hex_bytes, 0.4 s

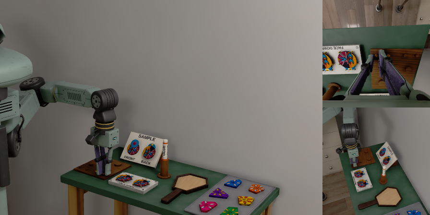R -170 727 1679, 0 100 0, -83 0 56, 13. Camera 757, 1 29 96, 100 -3 0

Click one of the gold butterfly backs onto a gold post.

7FE7FF805800800800FFF
